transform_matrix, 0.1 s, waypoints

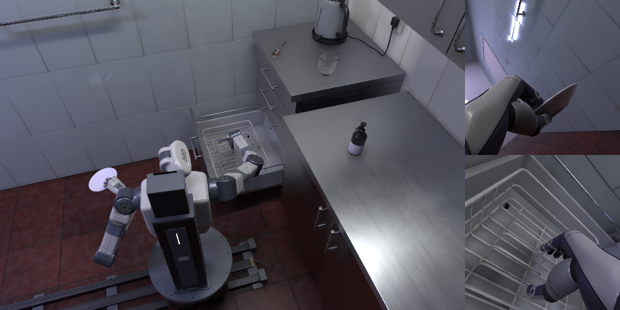R 725 -330 332, -1 -5 -100, 99 11 -2, 69, tips 15 10 125, 21 93 128, 4 94 125, -12 93 122, -27 94 108. L 430 404 474, 58 59 -57, -40 -41 -82, 0, tips 15 -38 124, 21 -50 125, 5 -50 124, -14 -50 122, -26 -53 109. Base. Camera -939 -156 2077, 67 -7 -74, -14 -99 -3
right matrix: -0.115 0.993 -0.011 0.725 0.992 0.114 -0.054 -0.330 -0.052 -0.017 -0.998 0.332; gripper: 0.069; thumb: 0.015 0.010 0.125; index: 0.021 0.093 0.128; middle: 0.004 0.094 0.125; ring: -0.012 0.093 0.122; little: -0.027 0.094 0.108
left matrix: 0.713 -0.400 0.575 0.430 -0.701 -0.406 0.587 0.404 -0.001 -0.822 -0.570 0.474; gripper: 0.000; thumb: 0.015 -0.038 0.124; index: 0.021 -0.050 0.125; middle: 0.005 -0.050 0.124; ring: -0.014 -0.050 0.122; little: -0.026 -0.053 0.109
base: 0.000 0.000 0.000

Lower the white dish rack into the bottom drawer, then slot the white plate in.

right matrix: -0.117 0.993 -0.019 0.725 0.992 0.116 -0.051 -0.331 -0.048 -0.024 -0.999 0.371; gripper: 0.057; thumb: 0.015 0.020 0.125; index: 0.021 0.089 0.127; middle: 0.004 0.089 0.125; ring: -0.012 0.092 0.122; little: -0.028 0.095 0.107
left matrix: 0.716 -0.400 0.572 0.430 -0.698 -0.404 0.591 0.404 -0.006 -0.823 -0.569 0.474; thumb: 0.016 -0.074 0.105; index: 0.018 -0.022 0.108; middle: 0.005 -0.048 0.123; ring: -0.012 -0.044 0.120; little: -0.026 -0.051 0.108
